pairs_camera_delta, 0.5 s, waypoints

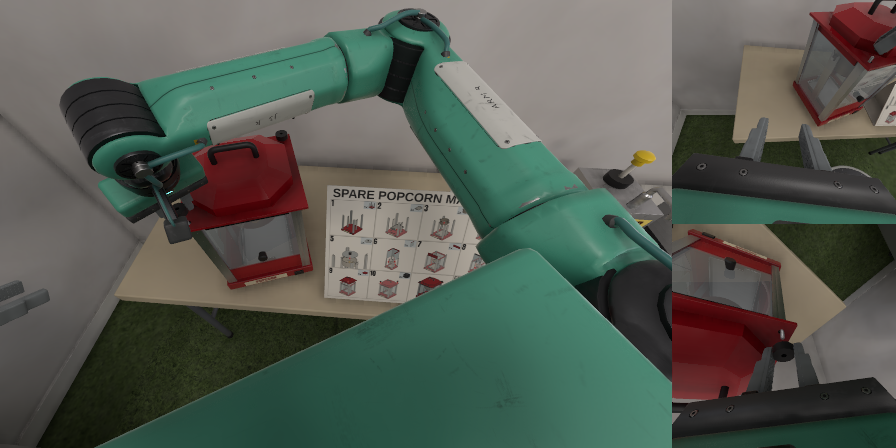R -268 -26 446, -29 30 91, -71 56 -42, 25. L -471 106 400, 21 -30 93, 96 22 -15, 40. Base. Head -24 54. Camera 675, 0 -59 -81

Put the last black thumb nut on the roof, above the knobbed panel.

R: position x=+0 y=+7 z=+9 grip=-25 | L: position x=+0 y=+0 z=+0 rotation rx=+0.0 ry=-0.1 rz=+0.0 | base forward=+0 left=+0 turn_left=+0.0
